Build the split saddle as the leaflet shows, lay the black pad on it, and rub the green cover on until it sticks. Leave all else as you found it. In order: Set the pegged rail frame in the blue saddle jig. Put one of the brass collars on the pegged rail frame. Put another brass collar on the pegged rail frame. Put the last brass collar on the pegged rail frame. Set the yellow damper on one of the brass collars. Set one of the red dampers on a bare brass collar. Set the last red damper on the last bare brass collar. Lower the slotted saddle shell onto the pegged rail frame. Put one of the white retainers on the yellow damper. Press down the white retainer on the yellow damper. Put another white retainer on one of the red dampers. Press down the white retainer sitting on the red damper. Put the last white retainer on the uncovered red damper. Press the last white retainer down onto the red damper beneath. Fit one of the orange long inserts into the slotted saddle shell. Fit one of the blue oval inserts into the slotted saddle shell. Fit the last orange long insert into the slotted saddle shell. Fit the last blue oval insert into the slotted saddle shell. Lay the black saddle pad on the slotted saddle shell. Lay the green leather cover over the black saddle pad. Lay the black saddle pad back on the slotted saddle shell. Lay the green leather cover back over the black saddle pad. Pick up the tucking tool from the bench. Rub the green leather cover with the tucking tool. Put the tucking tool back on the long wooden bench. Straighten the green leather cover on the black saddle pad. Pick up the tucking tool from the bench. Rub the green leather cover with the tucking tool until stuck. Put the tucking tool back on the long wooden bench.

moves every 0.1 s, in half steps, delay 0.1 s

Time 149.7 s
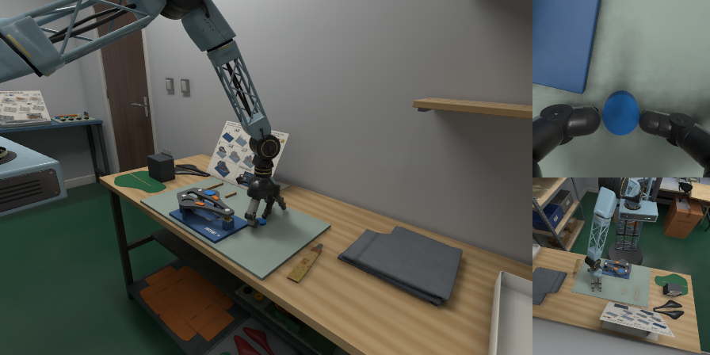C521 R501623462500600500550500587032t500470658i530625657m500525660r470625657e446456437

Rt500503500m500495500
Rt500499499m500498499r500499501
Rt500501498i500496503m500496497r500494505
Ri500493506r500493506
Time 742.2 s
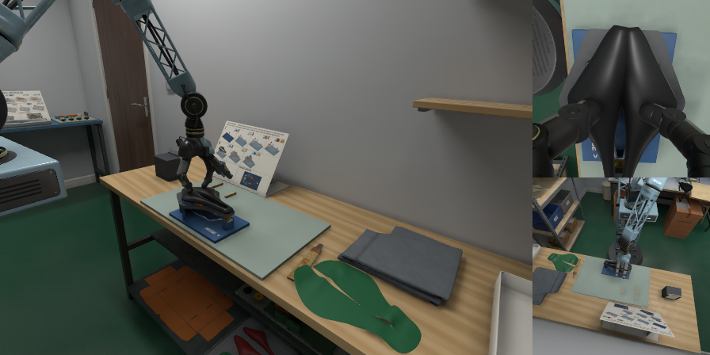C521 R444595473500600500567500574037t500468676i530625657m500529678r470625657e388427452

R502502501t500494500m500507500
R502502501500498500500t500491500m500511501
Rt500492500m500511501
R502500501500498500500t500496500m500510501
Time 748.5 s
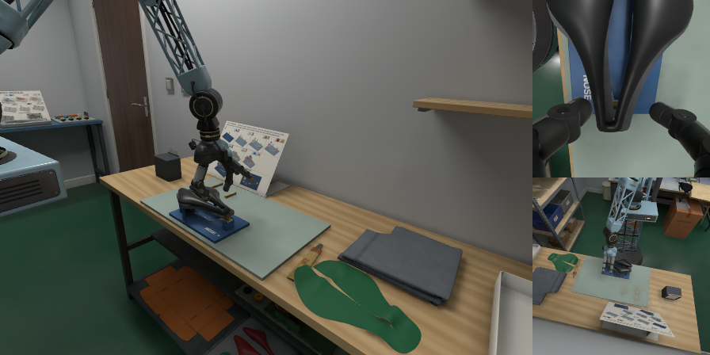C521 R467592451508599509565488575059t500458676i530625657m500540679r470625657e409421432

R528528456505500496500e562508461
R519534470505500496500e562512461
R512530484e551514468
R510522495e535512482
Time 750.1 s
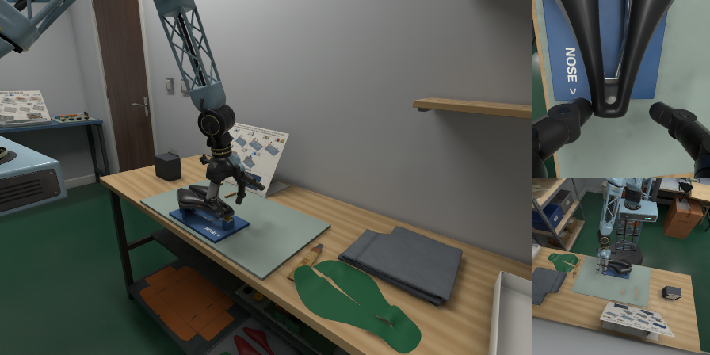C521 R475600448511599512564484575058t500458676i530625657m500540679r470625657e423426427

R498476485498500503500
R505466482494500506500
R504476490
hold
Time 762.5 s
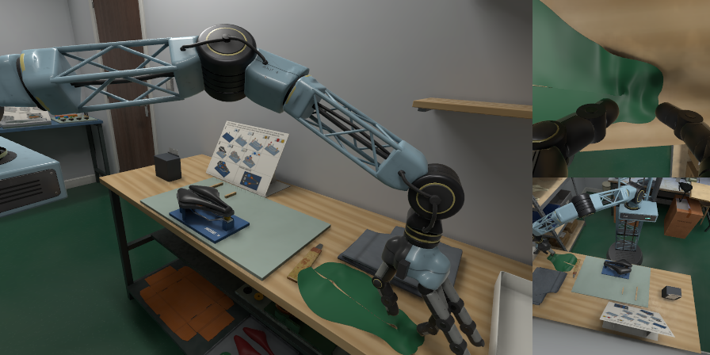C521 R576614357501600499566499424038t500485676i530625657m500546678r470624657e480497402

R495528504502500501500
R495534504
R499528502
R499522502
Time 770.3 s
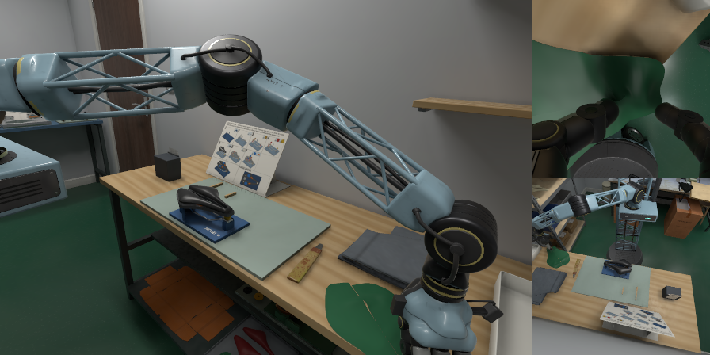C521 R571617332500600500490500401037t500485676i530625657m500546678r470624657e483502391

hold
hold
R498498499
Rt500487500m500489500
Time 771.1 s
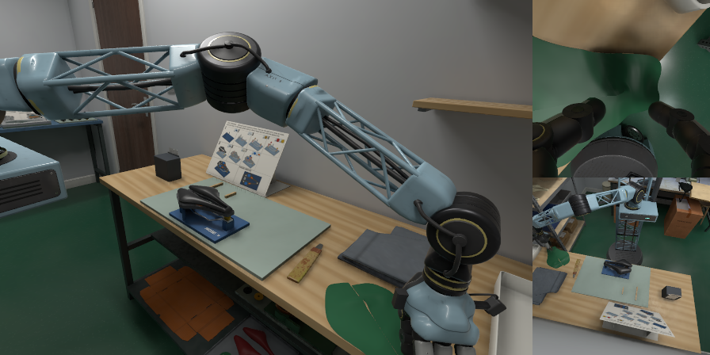C521 R571616332500600500490500401046t500467677i530625657m500537681r470624657e483501391

Rt500481499m500488499
Rt500485499m500488499
Rt500491499m500488499
Rm500489498
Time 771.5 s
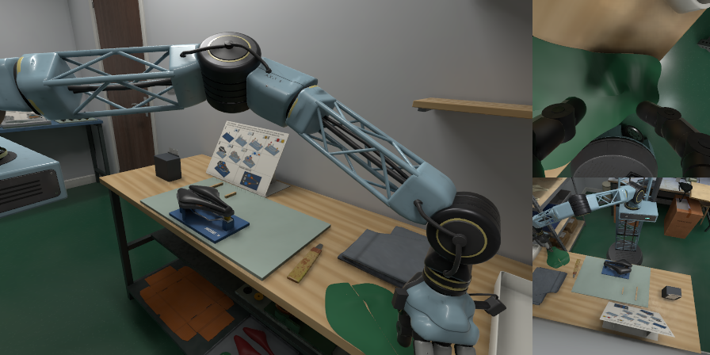C521 R571616332500600500490500401050t500449676i530625657m500522680r470624657e483501391

Rm500490499
Rm500494499
hold
hold
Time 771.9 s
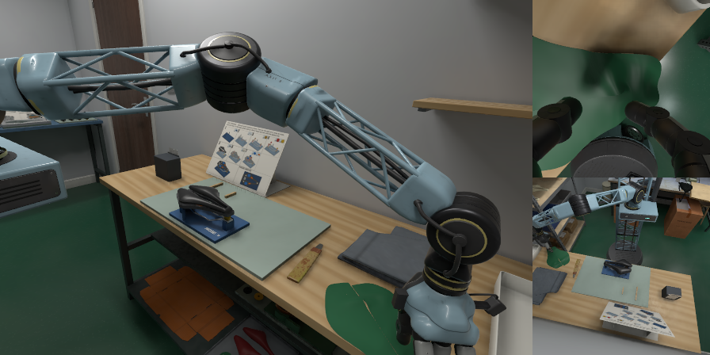C521 R571616332500600500490500401043t500447676i530625657m500513679r470624657e483501391

R499500490504500500500
R500502478510500499500
R499502471513500499500
R500500474515500498500
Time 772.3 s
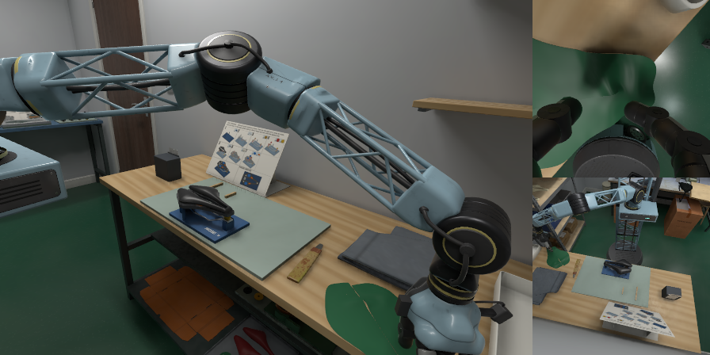C521 R571617328500600506490506401043t500447676i530625657m500513678r470624657e484501385

R501498472517500499500
R501500465520500498500
R500504462523500498500
R499506461525502497500
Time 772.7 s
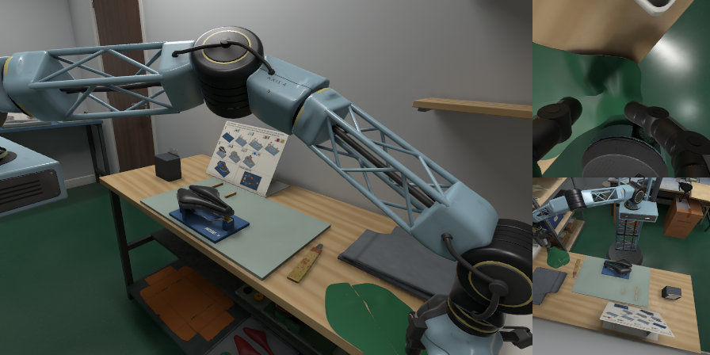C521 R571617322501598520490520402043t500447676i530625657m500513678r470624657e485502371

R499510461528502497500
R496516462531500496500
R495522466531500496500
R495524471531500496500
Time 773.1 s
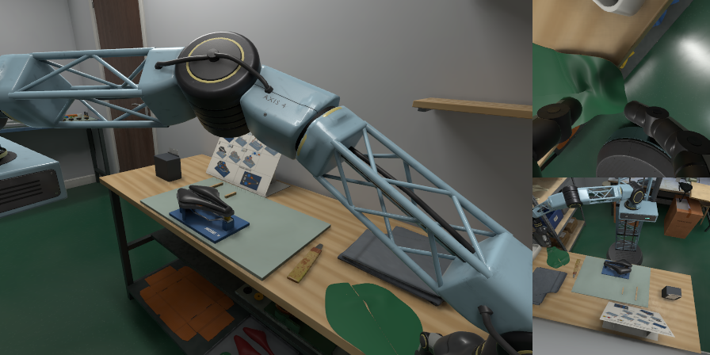C521 R571620314504592540491540409043t500447676i530625657m500513678r470624657e484508351

R494524480531500496500
R494526487528502497500
R494526494525502497500
R497524498521500497500
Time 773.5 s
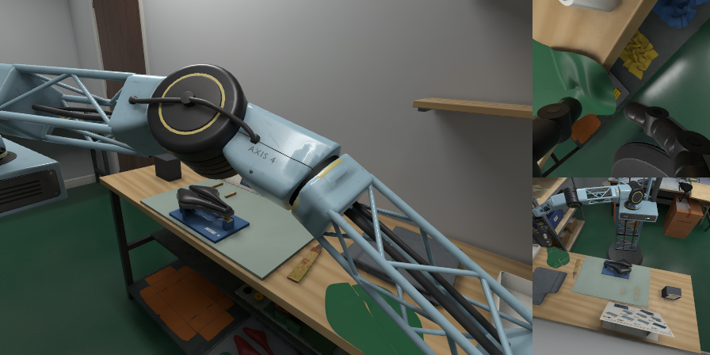C521 R570625312505582557491557418043t500447676i530625657m500513678r470624657e481520334

R497520498517500496500
R496518502514500497500
R498514503513500499500
R498512503510502499500
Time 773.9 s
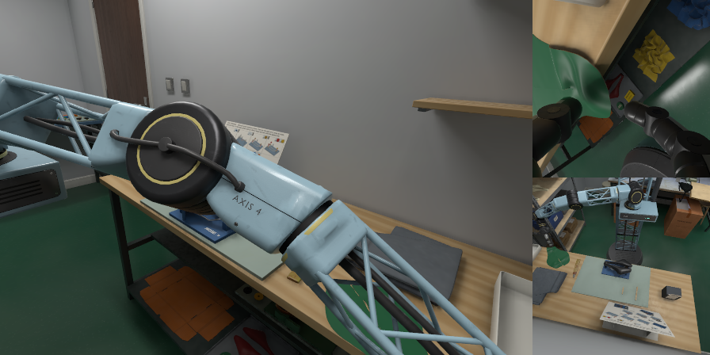C521 R569629312506575565493566425043t500447676i530625657m500513678r470624657e478529327

R497508501
hold
hold
hold
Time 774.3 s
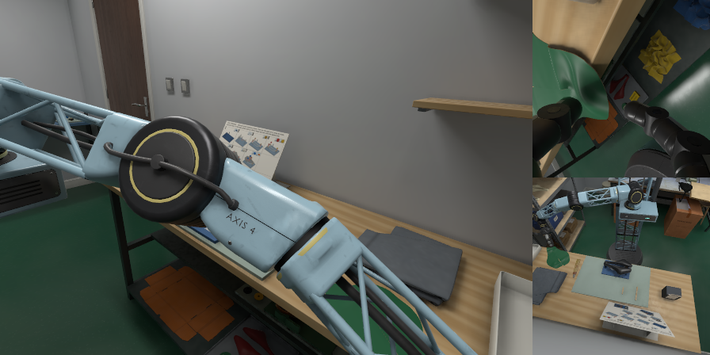C521 R569630312507574567492567426043t500447676i530625657m500513678r470624657e477530326

R502502501503500499500
R504504505
R504508505504500500500
R506506506504500500500
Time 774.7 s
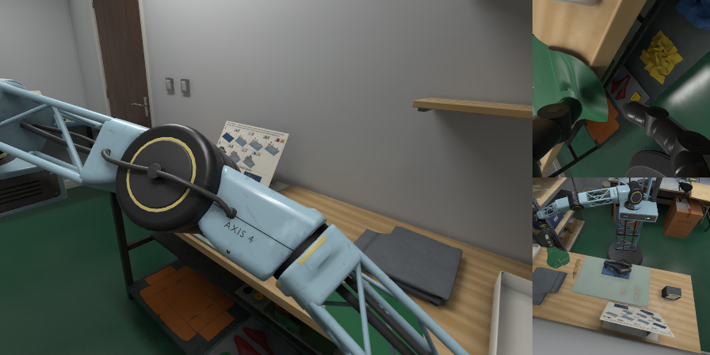C521 R570631313507573568492569428043t500447676i530625657m500513678r470624657e476533324

R506508506506500499500
R508506510506500499500
R506508516506500499500
R505504518
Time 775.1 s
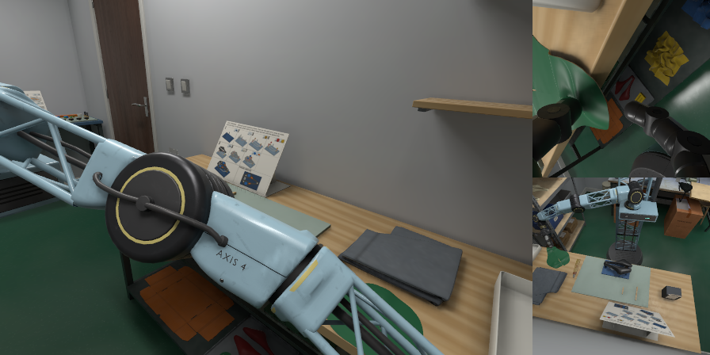C521 R571633315507570571492571430043t500447676i530625657m500513678r470624657e474540322

R505500522503500499500
R504496524503500499500
R504496524
R502490523
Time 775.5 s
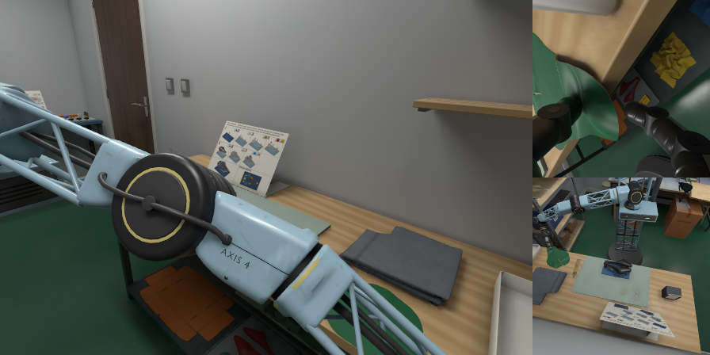C521 R572632320508569572493573432043t500447676i530625657m500513678r470624657e476538324

R502486520
R499484513497500501500
R499482509e511468528
R498478506497500501500
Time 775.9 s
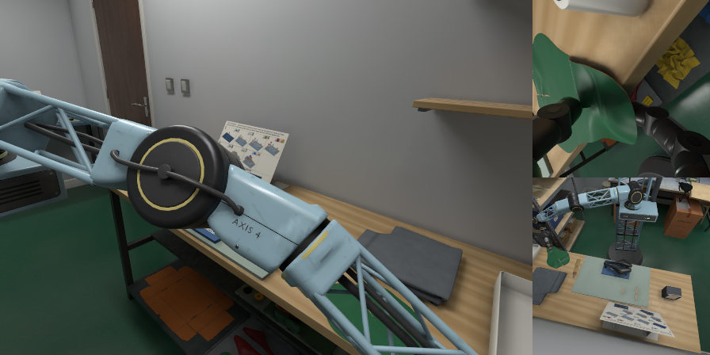C521 R572629323508569572492572431043t500447676i530625657m500513678r470624657e479531330

R500480504496498500500
R500482504
R500486504496500502500
R501486503
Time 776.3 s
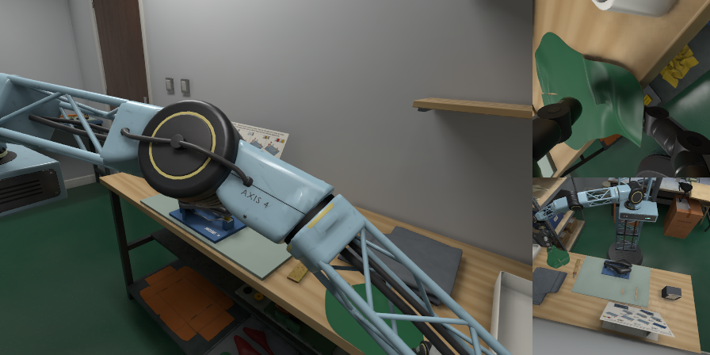C521 R572626324507571570493570429043t500447676i530625657m500513678r470624657e480525333

R501488503497500501500
R499492502497500501500
R501494503
hold
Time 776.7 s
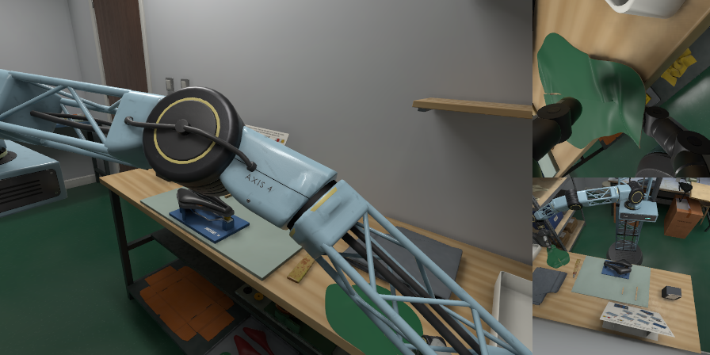C521 R572624325507572569492569428043t500447676i530625657m500513678r470624657e481523335

hold
Rt500512500m500501499
Rt500517502
Rt500517502m500499500
Rt500517501
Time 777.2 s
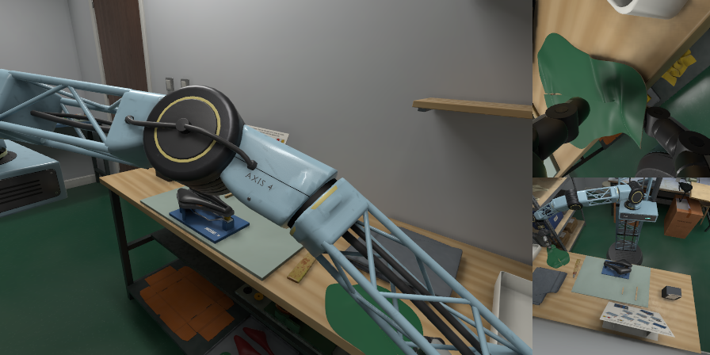C521 R572624325507572569492569428030t500460677i530625657m500514678r470624657e481523335

Rt500518499
Rt500519498m500498500
hold
Rt500508499m500497499
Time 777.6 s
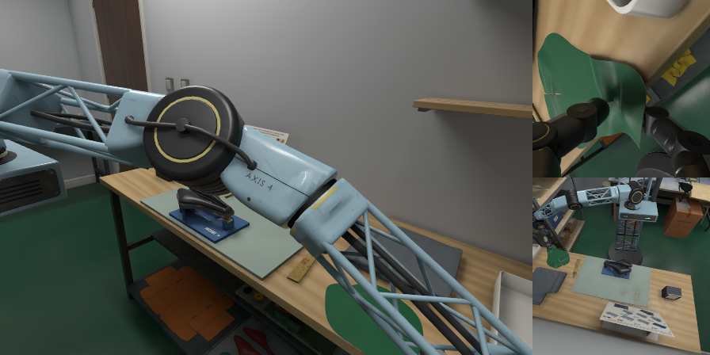C521 R572624324507572569492569428010t500480676i530625657m500513679r470624657e481523335

hold
Rm500497498
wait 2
Rt500504500m500490495
Rm500485493
hold
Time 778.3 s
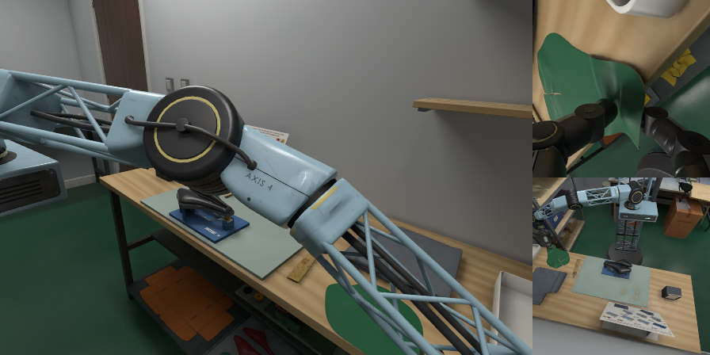C521 R572624324507573568492569428000t500485676i530625657m500509676r470624657e481523335

hold
hold
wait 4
R501492503496498500500
R500486504490494501500
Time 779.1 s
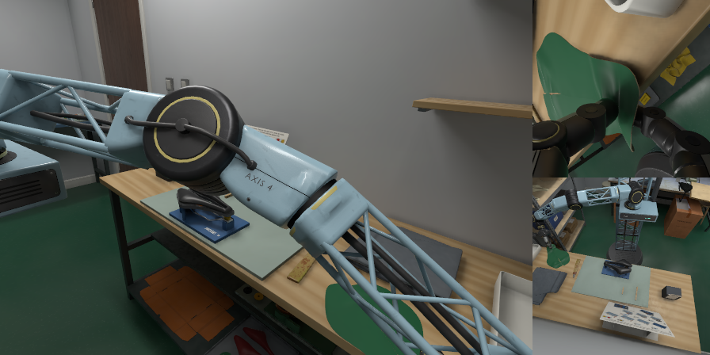C521 R572623324507573568492568427000t500485677i530625657m500508675r470624657e481522335

R499480509486492500500
R499482509486492500500
R501476513486492500500
R500474514483492501500
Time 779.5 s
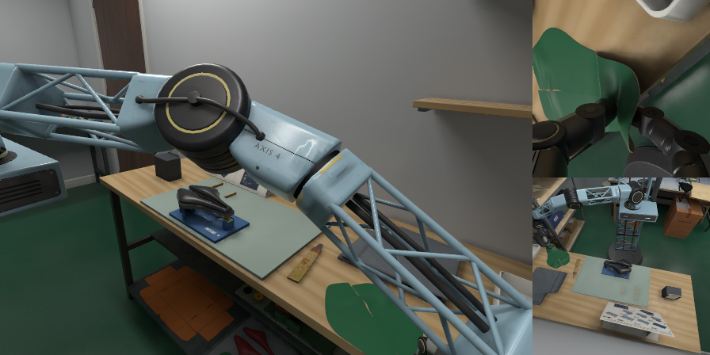C521 R572619326503580560496560420000t500484677i530625657m500507675r470624657e483515343

R501470517480490502500
R500468522478488500500
R501464524477486499500
R498458529474484500500
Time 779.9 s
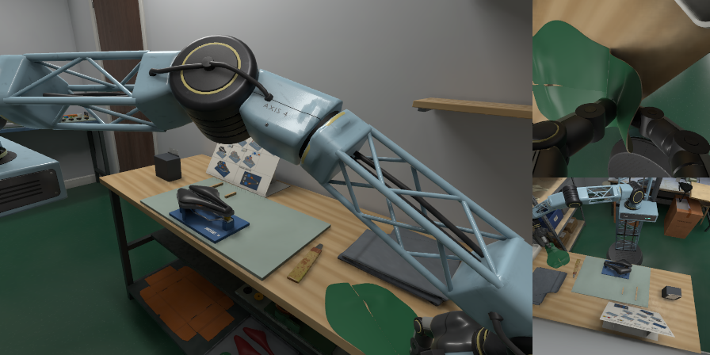C521 R572613330499588547503547412000t500484677i530625657m500506675r470624657e484505355

R495450535472482499500e502448591
R494446539473482497500e493444600
R493440545472480496500
R488434549470476495500
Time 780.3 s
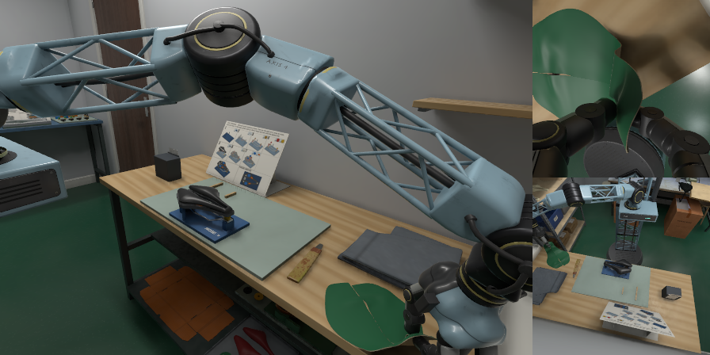C521 R571602337496596529516529406000t500484677i530625657m500506675r470624657e483492375

R484428556470474495500
R481426559473474495500
R479422563477474495500e457436605
R476420563480474494500e452438598
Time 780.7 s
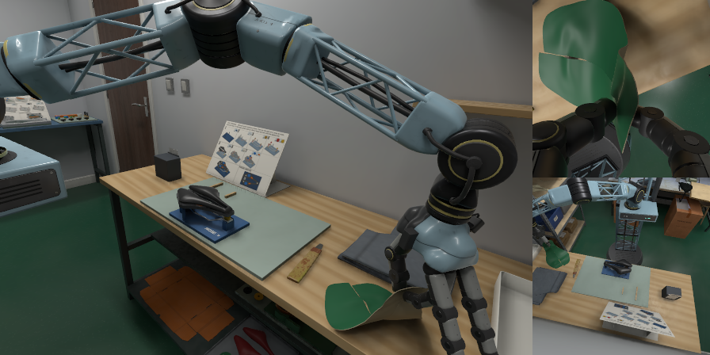C521 R567586349497600510535510407000t500484677i530625657m500506675r470624657e475477398

R474420564484474495500e448436586
R471422564488474497500
R471424560494476498500
R472428558497478501500
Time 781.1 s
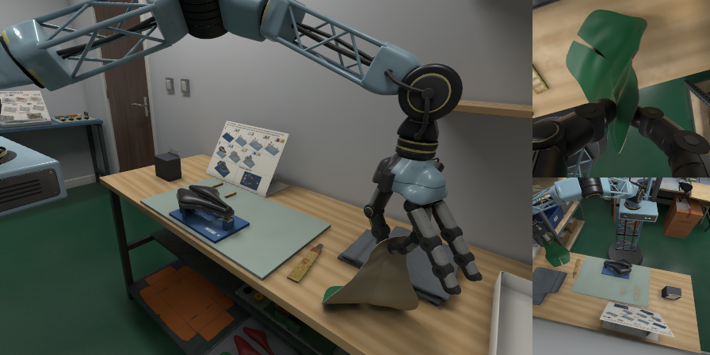C521 R562569363501600501552500415000t500484677i530625657m500506675r470624657e464463413

R474432552499480502500
R478438550501482503500e462462526
R480440547501484503500
R481444540501484503500
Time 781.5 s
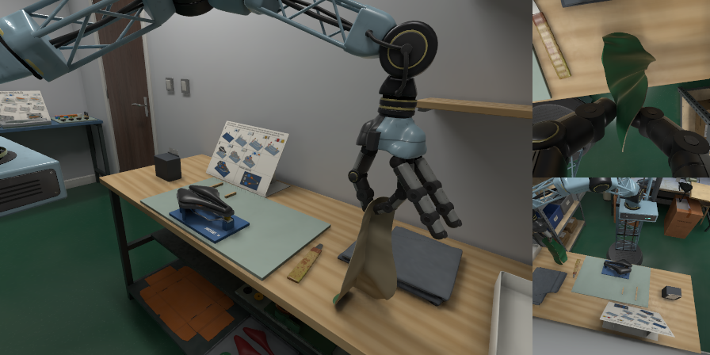C521 R557556373500600500563500423000t500484677i530625657m500506675r470624657e455453419

R481448533501486503500
R486452529501488503500
R488454526502490501500
R489458524502490501500
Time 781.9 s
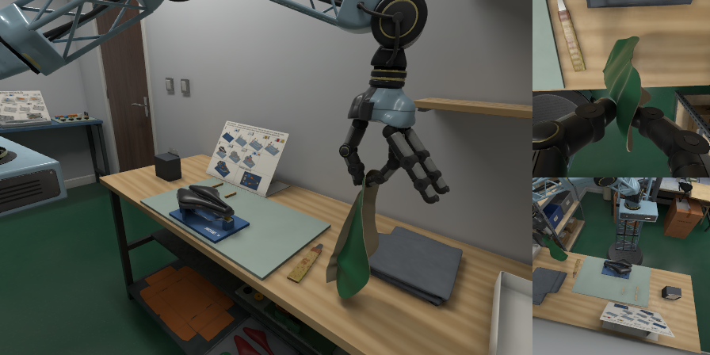C521 R554545380500600501570501429000t500484677i530625657m500506675r470624657e450446420

R489462521500492500500
R493466519500492500500e484488511
R491470518499492502500e487490509
R492472516499494502500e488488504
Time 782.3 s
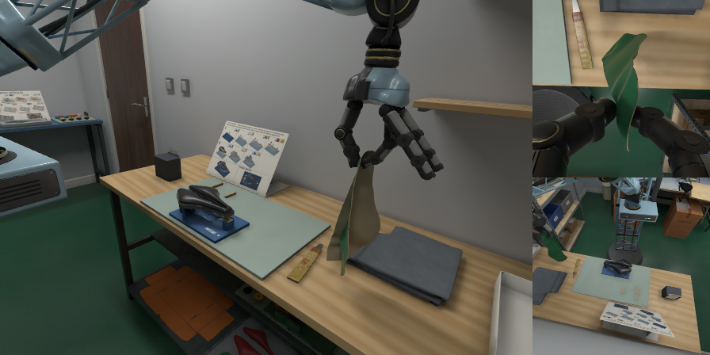C521 R552537384499600500575501433000t500483677i530625657m500506675r470624657e446442422

R496482510e492492502
R499494502e498498499
Re501502498
hold
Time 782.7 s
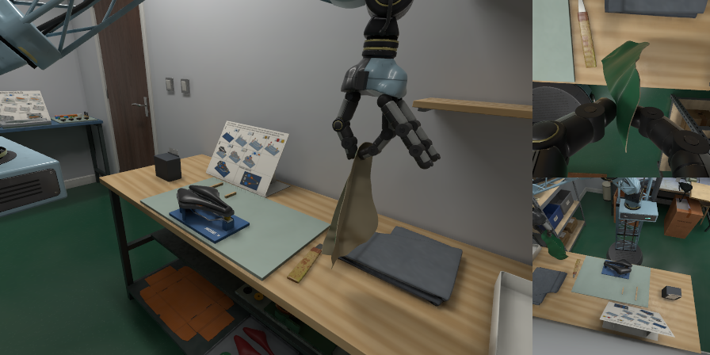C521 R551535385499600500575501434000t500483677i530625657m500506675r470624657e444441422

hold
hold
hold
hold
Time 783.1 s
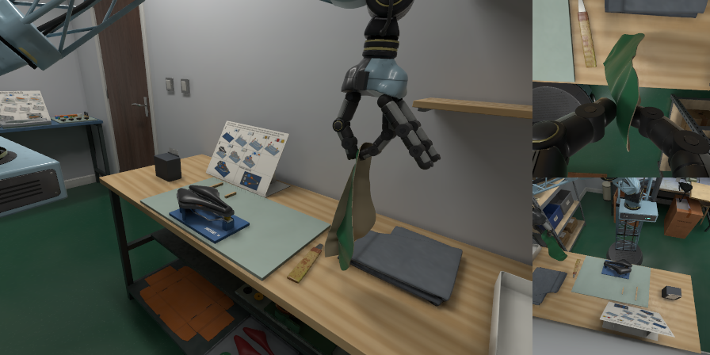C521 R551535385499600500575501434000t500483677i530625657m500506675r470624657e445441422

hold
hold
hold
hold
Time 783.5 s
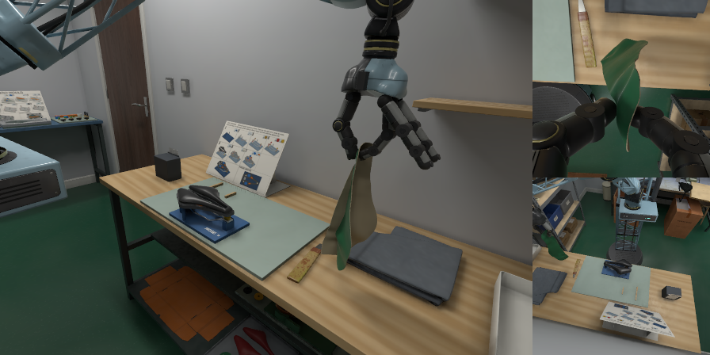C521 R551535385499600500575501434000t500483677i530625657m500506675r470624657e445441422

hold
hold
hold
hold
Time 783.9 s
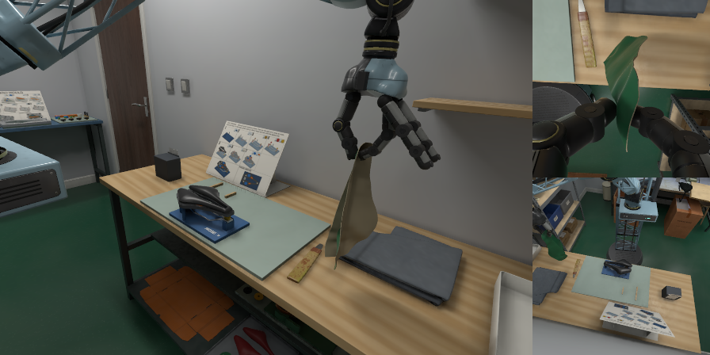C521 R551535385499600500575501434000t500483677i530625657m500506675r470624657e445441422

hold
hold
hold
hold
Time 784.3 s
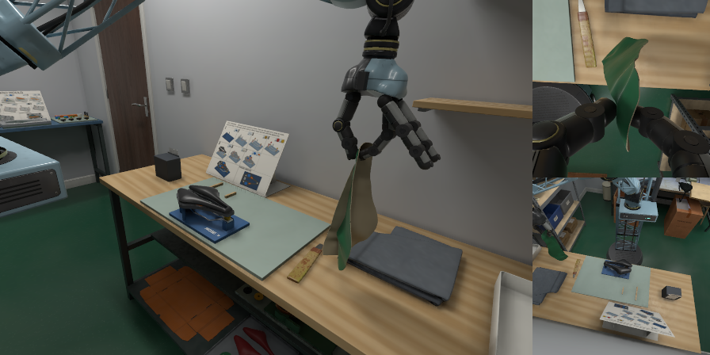C521 R551535385499600500575501434000t500483677i530625657m500506675r470624657e445441422

hold
hold
hold
hold
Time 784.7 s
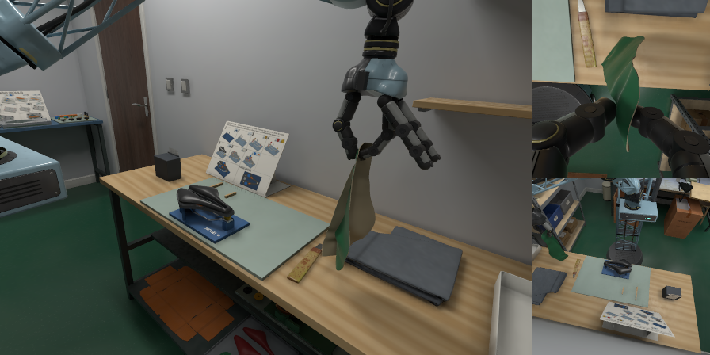C521 R551535385499600500575501434000t500483677i530625657m500506675r470624657e445441422

hold
hold
hold
hold
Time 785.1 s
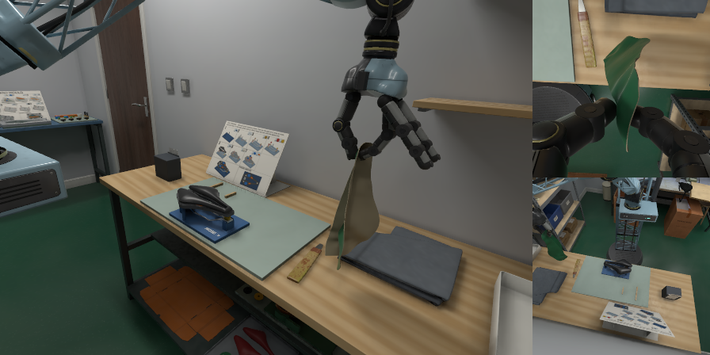C521 R551535385499600500575501434000t500483677i530625657m500506675r470624657e445441422

hold
hold
hold
hold
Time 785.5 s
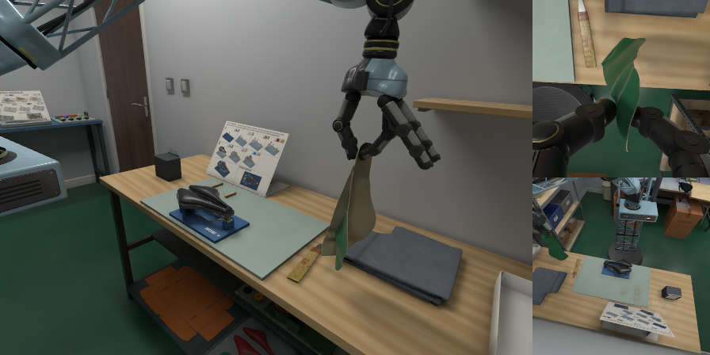C521 R551535385499600500575501434000t500483677i530625657m500506675r470624657e445441422

hold
hold
hold
hold
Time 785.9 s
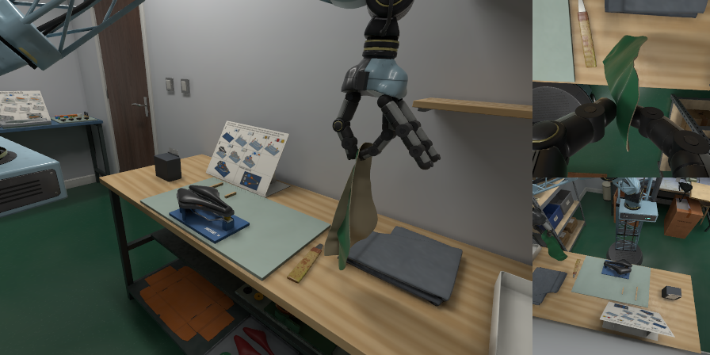C521 R551535385499600500575501434000t500483677i530625657m500506675r470624657e445441422

hold
hold
hold
hold
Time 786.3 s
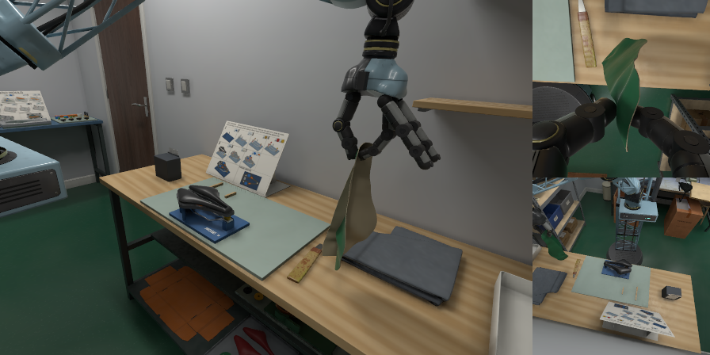C521 R551535385499600500575501434000t500483677i530625657m500506675r470624657e445441422

hold
hold
hold
hold
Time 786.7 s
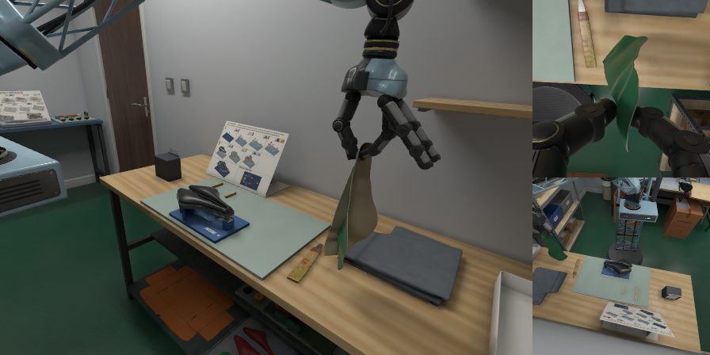C521 R551535385499600500575501434000t500483677i530625657m500506675r470624657e445441422

hold
hold
hold
hold
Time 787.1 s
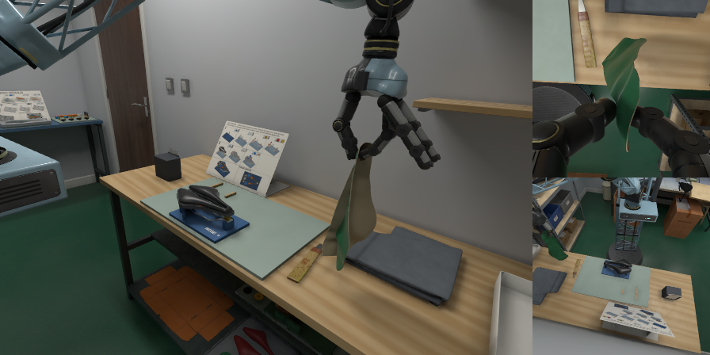C521 R551535385499600500575501434000t500483677i530625657m500506675r470624657e445441422

hold
hold
hold
hold
